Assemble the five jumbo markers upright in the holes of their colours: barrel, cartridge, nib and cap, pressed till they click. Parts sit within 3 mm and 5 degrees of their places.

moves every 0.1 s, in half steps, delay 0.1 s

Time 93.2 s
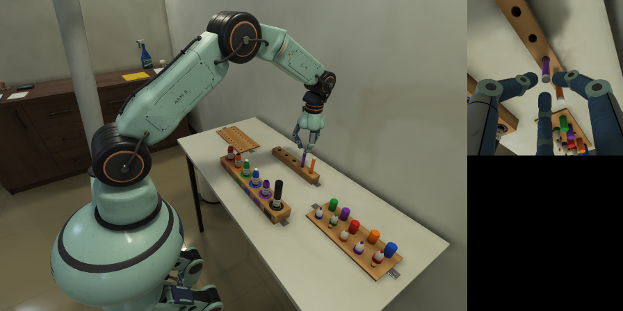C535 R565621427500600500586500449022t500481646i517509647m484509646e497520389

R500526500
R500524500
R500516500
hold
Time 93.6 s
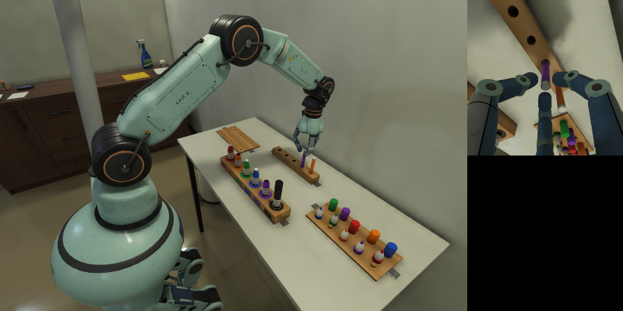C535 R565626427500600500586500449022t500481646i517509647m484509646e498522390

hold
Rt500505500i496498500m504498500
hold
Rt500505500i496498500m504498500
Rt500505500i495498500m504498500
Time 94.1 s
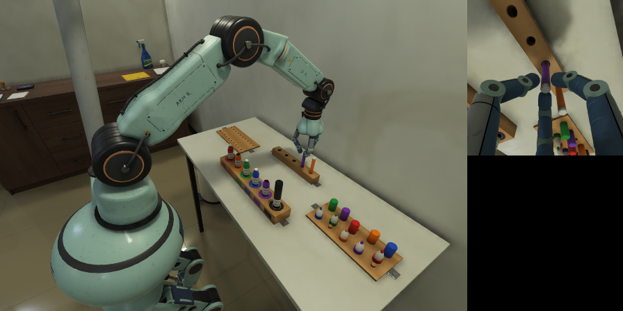C535 R565626427500600500586500449014t500485647i514508647m487508646e498522390

Rt500505500i496498500m504498500
Rt500505500i495497500m504498500
Rt500503498i495497497m504497497
Rt500507495i489494493m510494493
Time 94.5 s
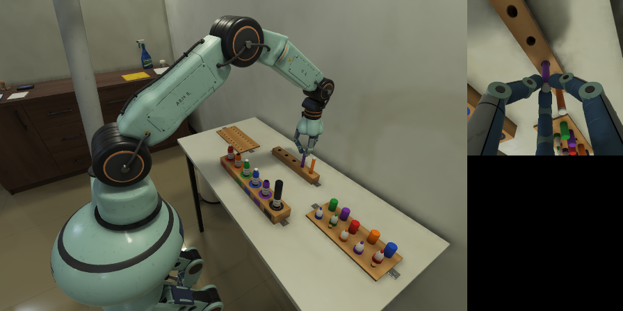C535 R565626427500600500586500449009t500489647i511507648m489507647e498522390

Rt500512492i484491488m516491489
hold
R500498500i485491491
R500486500t500511494
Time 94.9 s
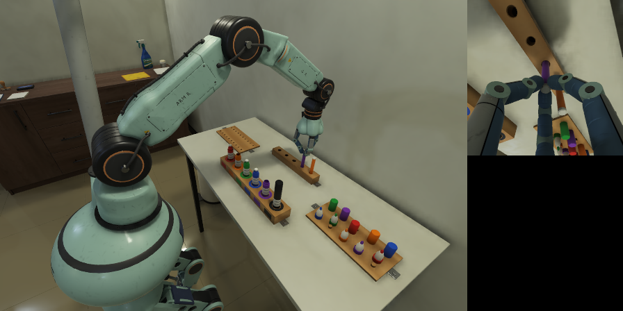C535 R565626427500600500586500449007t500490646i510506646m489506646e498522390

R500468500
R498442498
R493420495
R479412481
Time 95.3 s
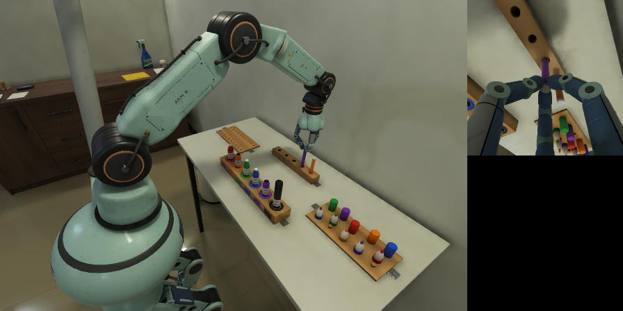C535 R565617426500600500586500449007t500490646i510506646m490506646e494517388

R463416463
R442436445
R428456433
R421480426
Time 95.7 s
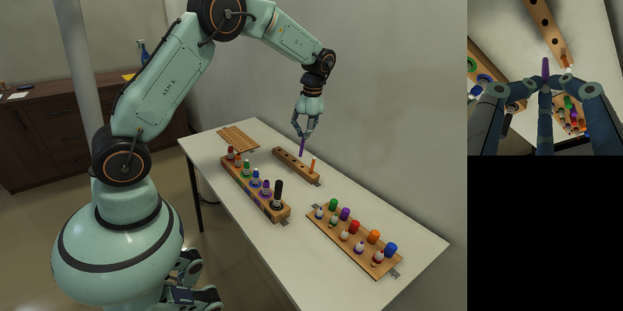C535 R555601417500600500586500449007t500490646i510506646m490506646e482501380

R419494424
R421500422
R421500424
R421500424
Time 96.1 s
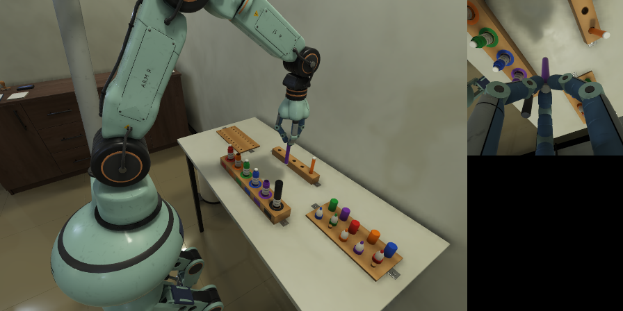C535 R538600401500600500586500449007t500490646i510506646m490506646e467490370

R426500431
R442500445
R463500465
R482500484
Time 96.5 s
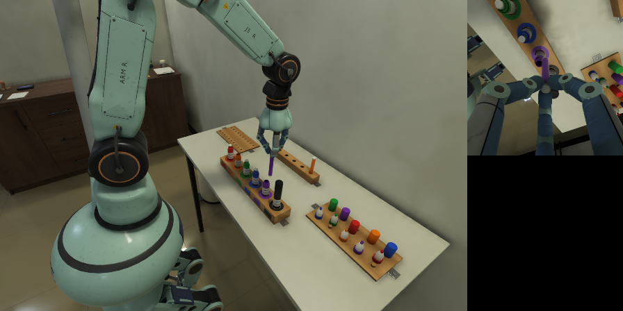C535 R524599387500600500586500449007t500490646i510506646m490506646e456485365

R495500495
hold
hold
R502506500
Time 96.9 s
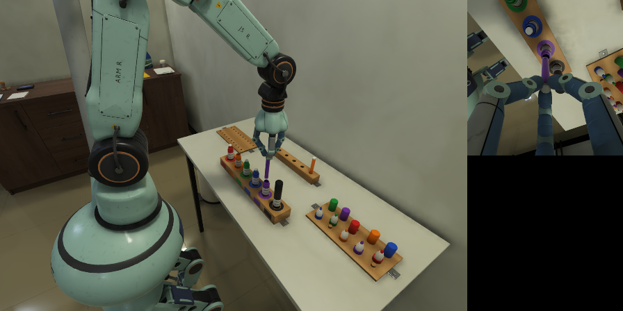C535 R522599386500600500586500449007t500490646i510506646m490506646e456485364

R502514500
R502518500
R500520500
R500526500
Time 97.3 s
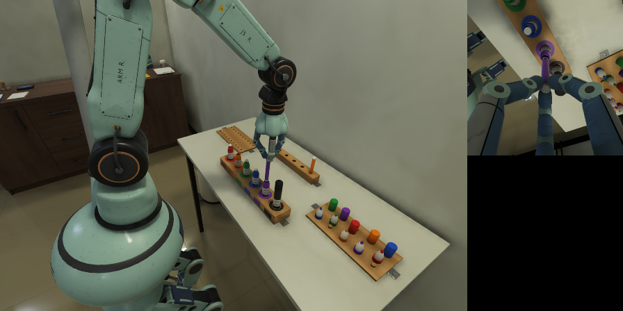C535 R523602386500600500586500449007t500490646i510506646m490506646e458486365

R500536500
R500550500
R500560500
R500562500
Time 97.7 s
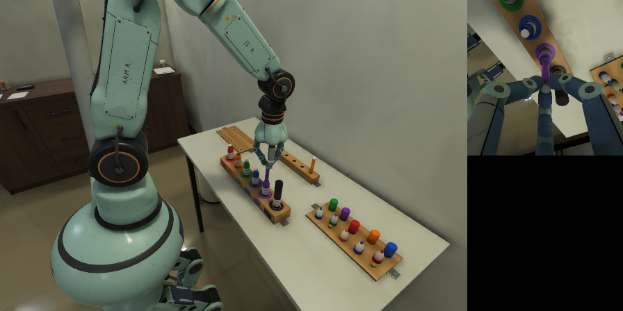C535 R523612386499600500586500449007t500490646i510506646m490506646e465489367

R500560498
R500548498
R500532500
R500516500500500498500
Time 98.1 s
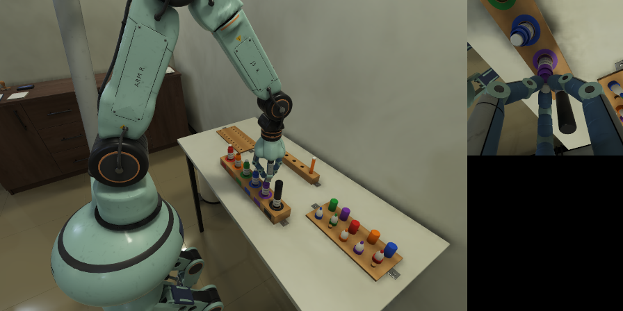C535 R523623386499600500586501449007t500490646i510506646m490506646e472492370

hold
hold
hold
R500500500t500506498i492495496m508496496
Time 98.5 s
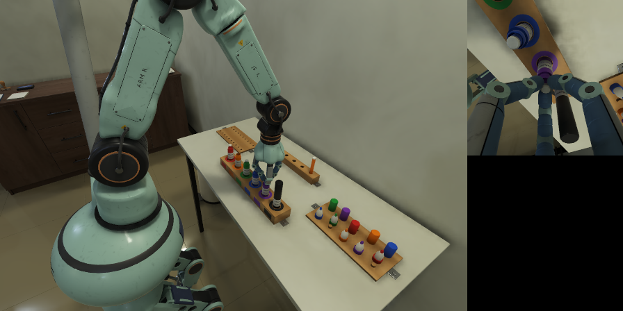C535 R523625386500600500586500449007t500490646i510506646m490506646e472493370

R500502500t500499500i499500500m501500500
Rt500498500i502501500m498501500
Rt500496500i503502500m497502500
Rt500493500i506504500m494504500
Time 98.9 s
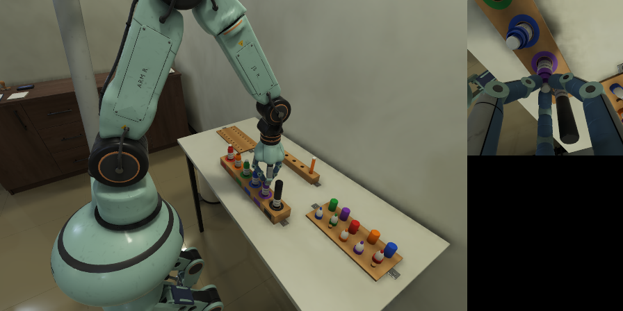C535 R523625386500600500586500449012t500487646i512507647m487507646e472493370

R500498500t500493500m494504500
R500484500m496502500
R502470502t500499500i501500500m500500501
R514460510i499499500
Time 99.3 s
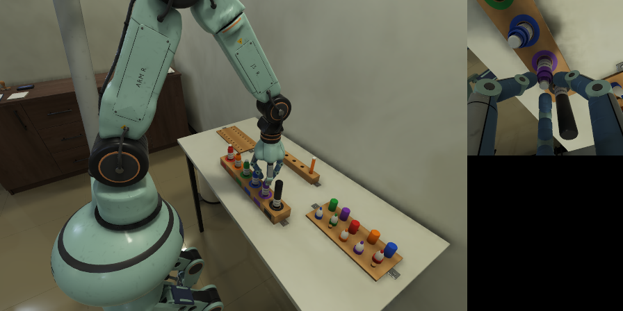C535 R523622386500600500586500449024t500480646i517510647m482510646e470491369

R531458520t500501500m501499500
R558472536
R582488551
R595500560
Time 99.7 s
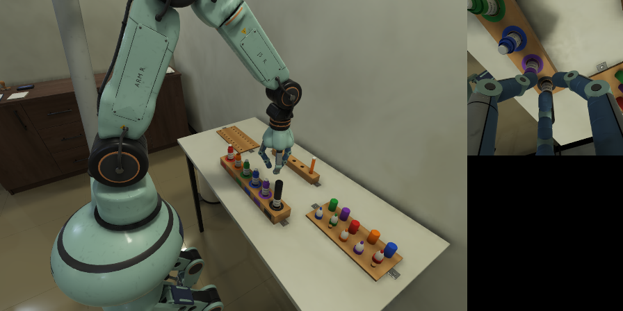C535 R534615393500600500586500449021t500481646i516509647m484509646e474494372

R597502561
R597500561
R597502561
R595508560
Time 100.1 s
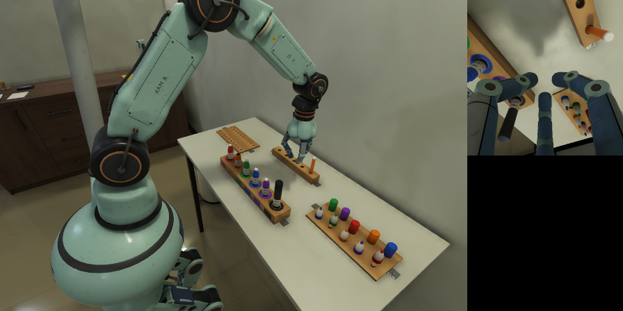C535 R555615406499600499586500449021t500481646i516509647m484509646e488506379

R591514556
R571522543
R546526528
R522518513
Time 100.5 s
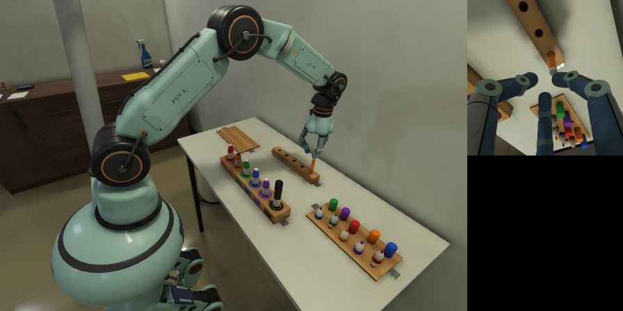C535 R570620416499600499586500449021t500481646i516509647m484509646e499520384

hold
R500500500
hold
R500502500
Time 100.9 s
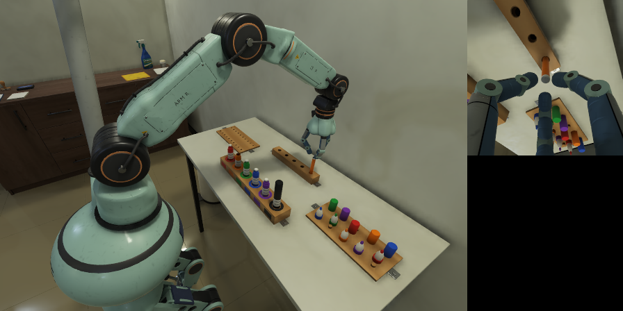C535 R571621416500600499586500449021t500481646i516509647m484509646e499520385

R500510500
R500520498
R500526498
R500526498
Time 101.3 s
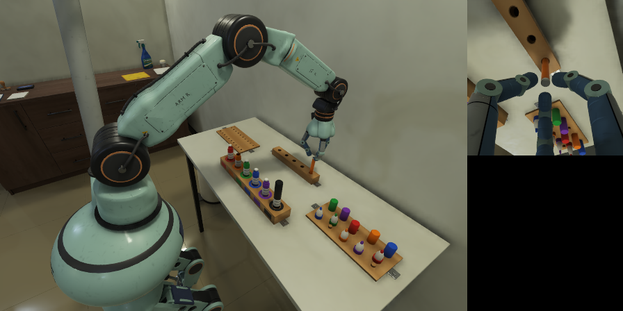C535 R571624416500600500586500449021t500481646i516509647m484509646e500522385

R500516500
hold
hold
Rt500504500i495497500m504498500
hold
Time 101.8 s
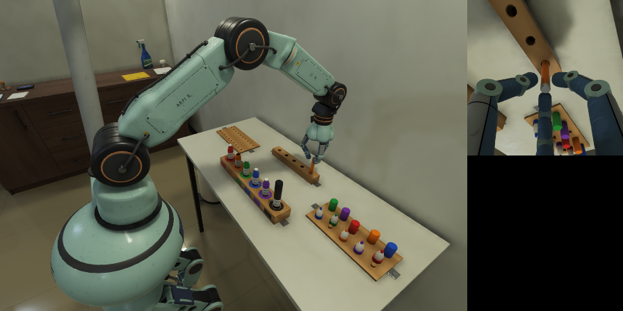C535 R571626416500600500586500449020t500482646i515509647m484509646e500523385

Rt500504500m504498500
Rt500504500i495497499m504498500
Rt500504500i495497499m504498500
Rt500504500i497499500m504497500
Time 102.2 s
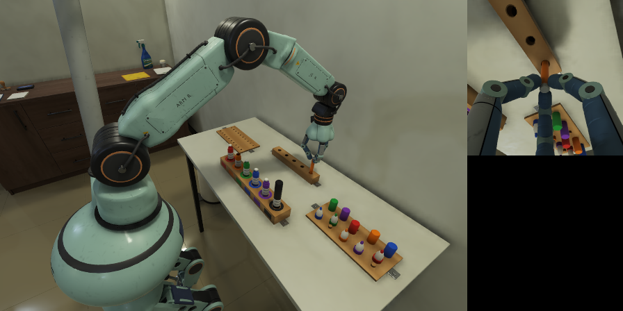C535 R571626416500600500586500449010t500487647i510506647m488507647e500523385

Rt500502499i496498498m504498498
Rt500506496i490494493m510494493
Rt500511493i484491489m516491489
Rt500512493i484491489
R500492500i485492490
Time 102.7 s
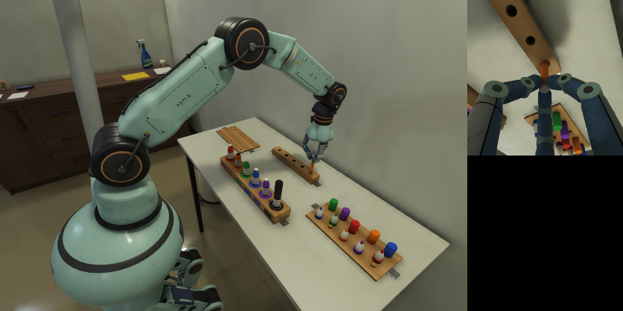C535 R571626416500600500586500449007t500488646i509505646m489506646e500523385

R500478500
R498454500
R496428501
R482414502
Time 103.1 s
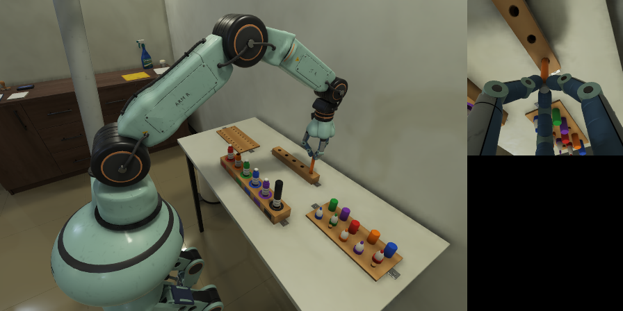C535 R571619416500600500586500449007t500488645i509505646m489506646e498518384

R458410506
R431426510
R409448513
R395472514500500502500
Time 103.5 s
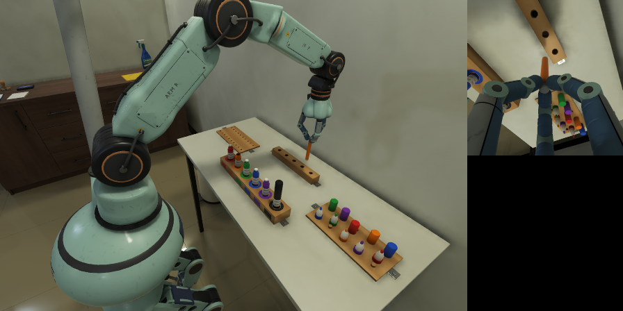C535 R560602418501600500586499449007t500488645i509505646m489506646e485504381

R391490515
R389498515
R387500516
R387500516
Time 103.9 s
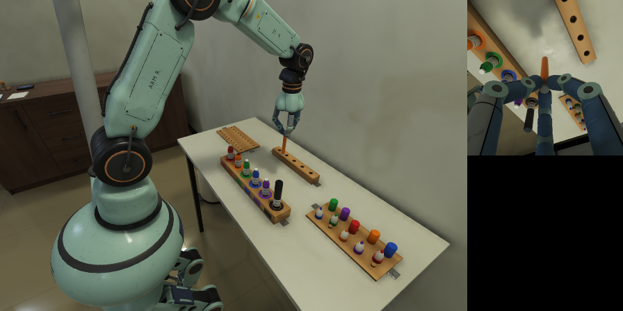C535 R536600421501600500586499449007t500488645i509505646m489506646e470494379

R387500514
R391500515
R391500515
R409500513
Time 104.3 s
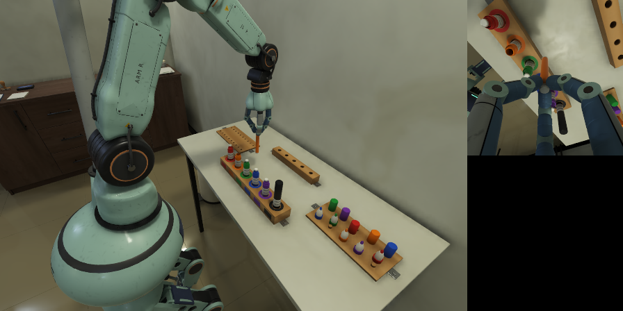C535 R512600424501600500586499449007t500488645i509505646m489506646e457487374

R433500509
R462500505
R486500502
hold
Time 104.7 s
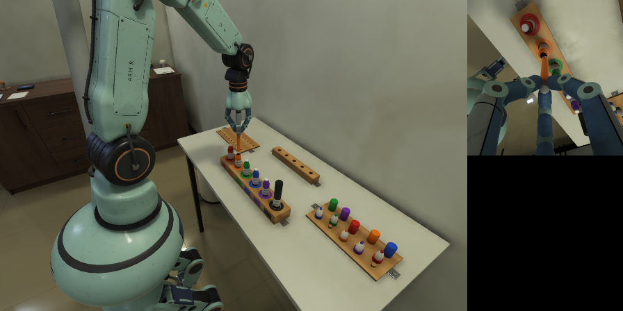C535 R499599426501600500586500449007t500488645i509505646m489506646e453486372

hold
R500506502
R501514504
R501518504
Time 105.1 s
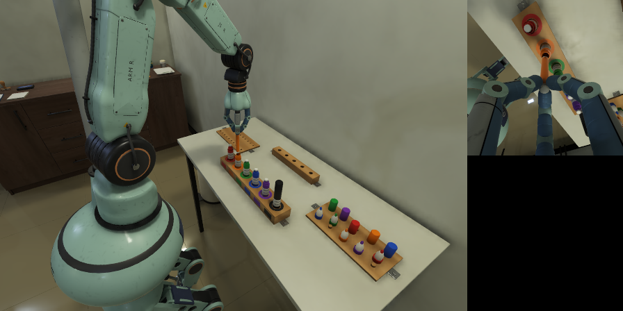C535 R499600426500600500586500449007t500488645i509505646m489506646e454486373

R500518502
R500526500
R502536500
R502550500
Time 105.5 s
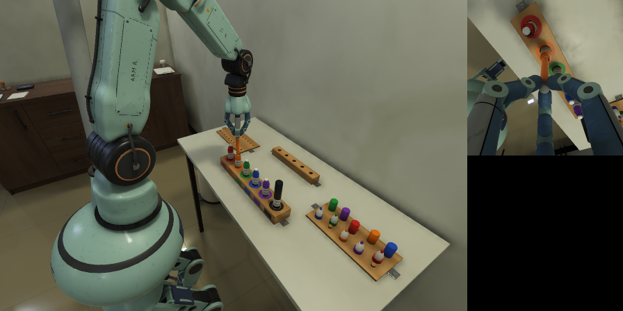C535 R499606427500600500586500449007t500488645i509505646m489506646e457488376

R500560500
R500564500
R502560500
R500548500
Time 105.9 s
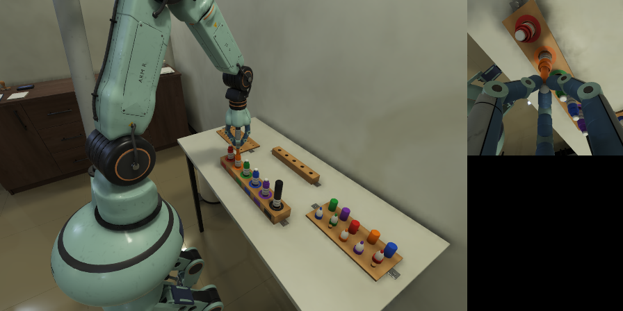C535 R500619427500600500586500449007t500488645i509505646m489506646e463492382

R500532500
R500514500
R500504500
hold
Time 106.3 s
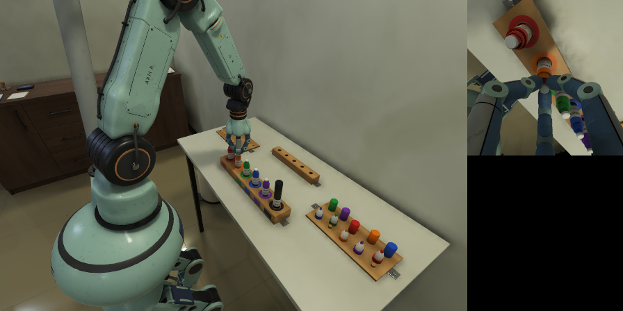C535 R500625427500600500586500449007t500488645i509505646m489506646e465494385

hold
R500500500t500506498i493496496m508496496
R500502500t500501500i499500500m501500500
Rt500498500i502501500m498501500
Rt500496500i503502500m496502500
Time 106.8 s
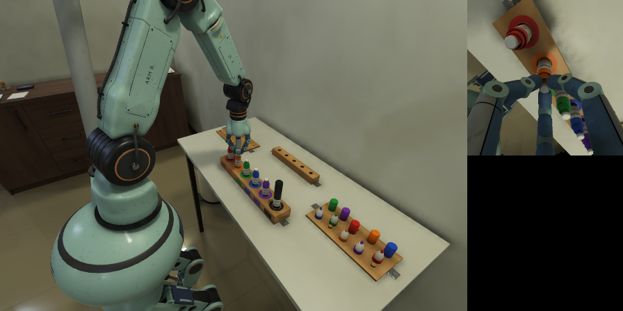C535 R500625427500600500586500449010t500487646i510506647m488507647e465494385

Rt500493499i507504499m494503499
R500498500t500498500i503502500m498501500
R500486500t500497500i504503500m497502500
R502470500t500499501
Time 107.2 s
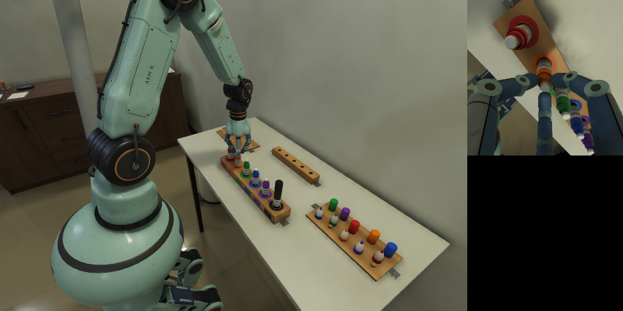C535 R500624427500600500586500449019t500482646i515509646m484509646e464493384

R511460490500502500500
R525460476500504500500
R548474455500506500500t500499500
R568490438498508500500
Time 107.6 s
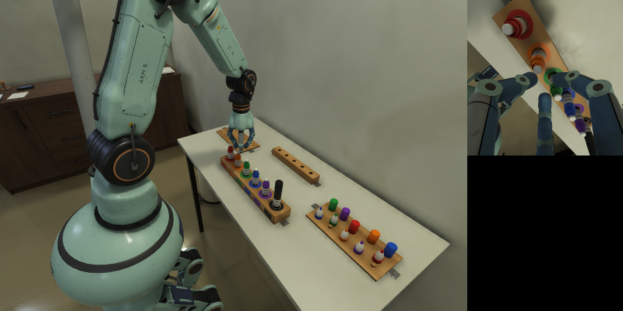C535 R506616421500600501585500447023t500481647i517510646m483510646e462490379

R577498431498508500500
R581500426500510500500
R584500424500510498500
R583500426500510498500
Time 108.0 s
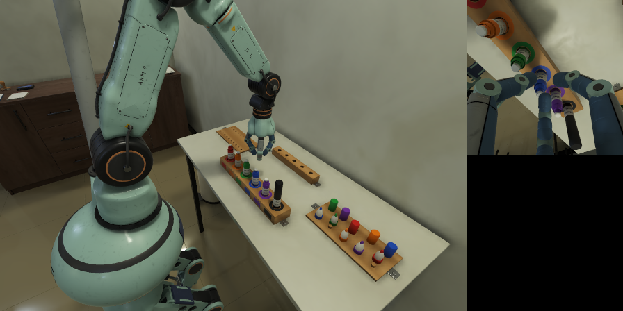C535 R523616406500600501581501441023t500480646i517510646m483510646e469492375

R582502424498510498500
R581502426498510498500
R581504426498508500500
R581508426500508500500
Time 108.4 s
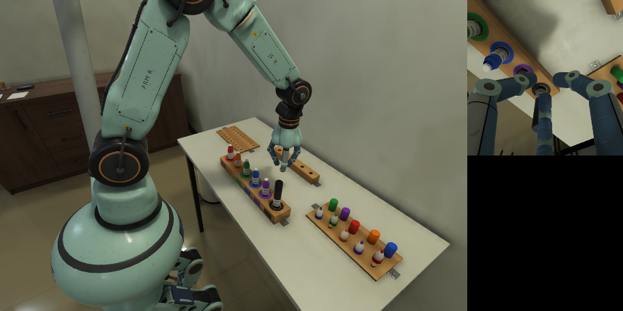C535 R541616389499600500576501436023t500480646i517510646m483510646e478496371

R579524429500510498500
R574540433498510498500
R570554438498508498500
R565560443500506498500
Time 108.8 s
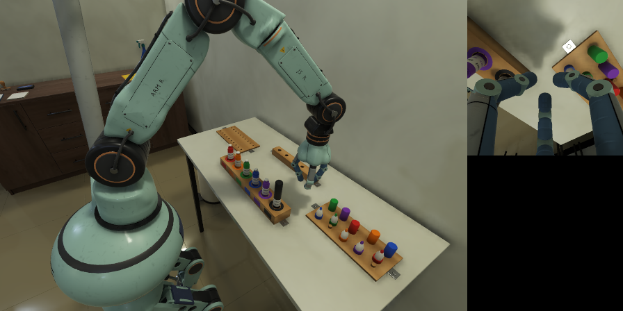C535 R557624374499600500572501431023t500480646i517510646m483510646e491505366

R548552455500506498500
R532536471
R516518486
hold
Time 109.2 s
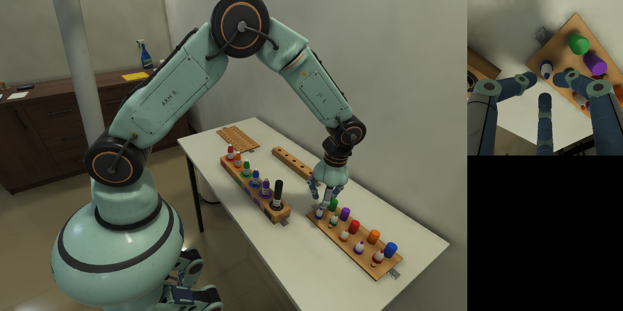C535 R565632367499600500570500429023t500480646i517510646m483510646e498512364

hold
hold
hold
R500510500
R498522500
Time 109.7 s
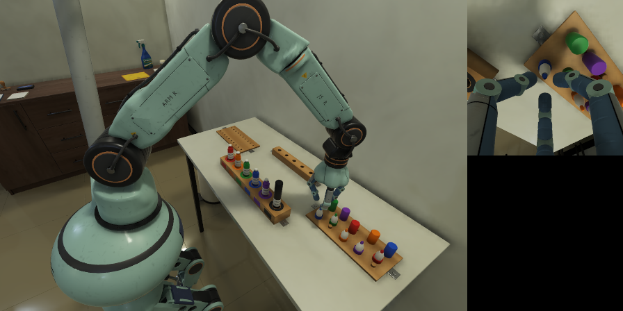C535 R565632367500600500570500429023t500480646i517510646m483510646e499513364

R498532498
R500538498
R500536498
R500534498
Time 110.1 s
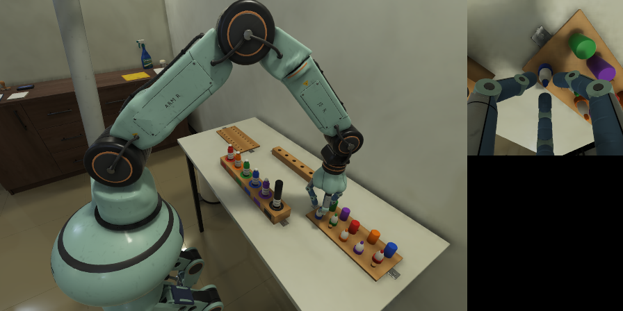C535 R565640367500600500570500429023t500480646i517510646m483510646e502517364

R498526500
R500520500
R500512500
hold
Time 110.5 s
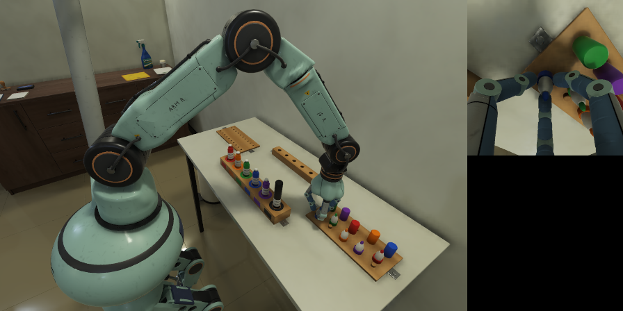C535 R564645367500600500570500429023t500480646i517510646m483510646e504519364

hold
Rt500505500i497498500m503498500
hold
Rt500505500m504498500
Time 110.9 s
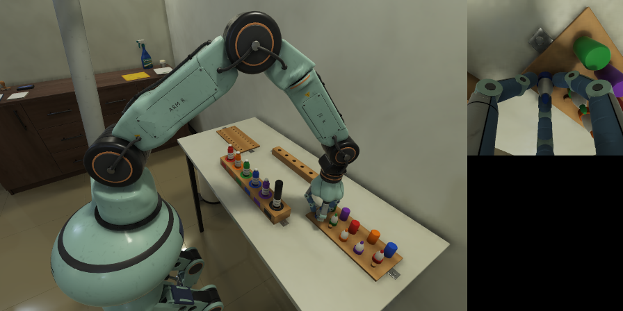C535 R564645367500600500570500429018t500483646i515509646m484509646e504519364

Rt500505500i497498500m504498500
Rt500501500i500499500m501500500
Rt500505498i494496497m506496497
Rt500509495i487493493m512492493
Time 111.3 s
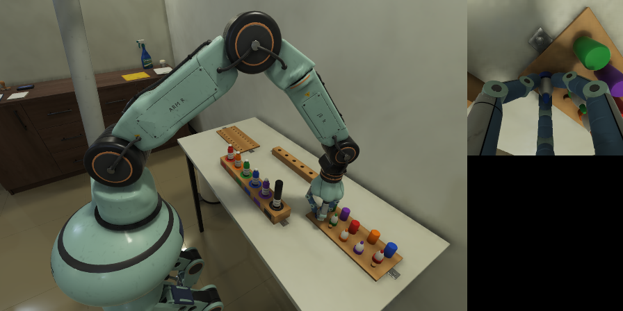C535 R564645367500600500570500429016t500485647i514508646m486508647e504519364

Rt500512493i484491490m516490490
R500498500i485492491m515491491
R500486500
R498470502
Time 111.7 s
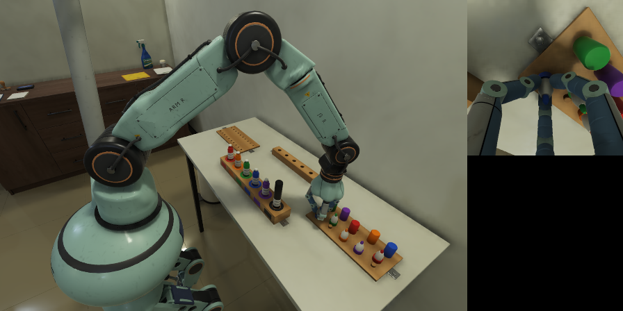C535 R565644367500600500570500429013t500486646i513507645m487508646e504518364

R487444508
R474424518
R456420530
R441424540
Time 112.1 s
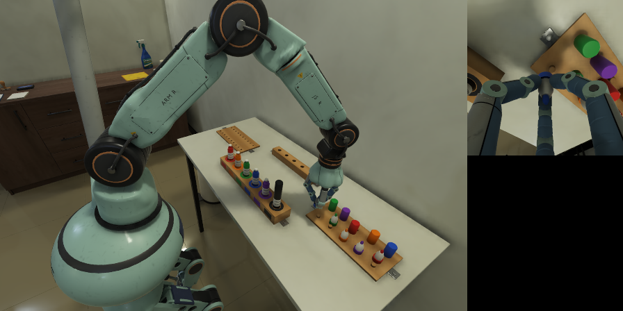C535 R559629370501600500570499429013t500486646i513507645m487508646e494508365

R432430546
R428434546
R422444551
R417456556
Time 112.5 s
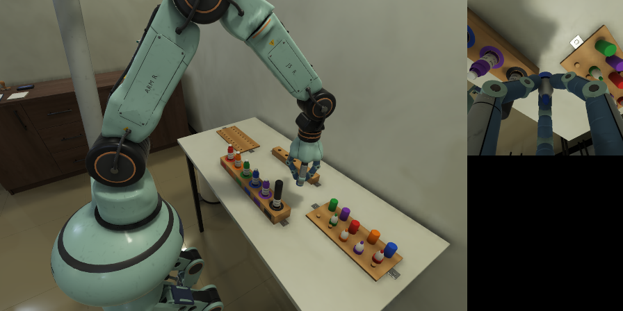C535 R543615381501600500570499429013t500486646i513507645m487508646e478496368

R415476558
R413492558
R413506558
R417514556
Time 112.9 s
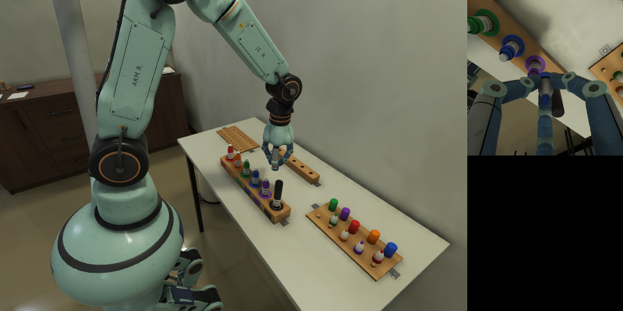C535 R525612393501600500570499429013t500486646i513507645m487508646e466490370

R437522543i485493492
R459526528
R482518513
R494506503
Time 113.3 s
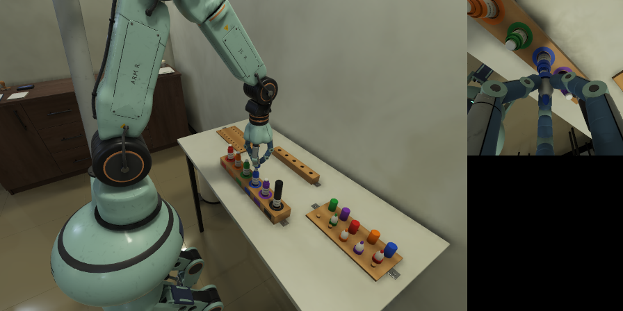C535 R515617400501600500570499429013t500487646i513508645m487508646e464489372

hold
hold
R502506500
R502512498
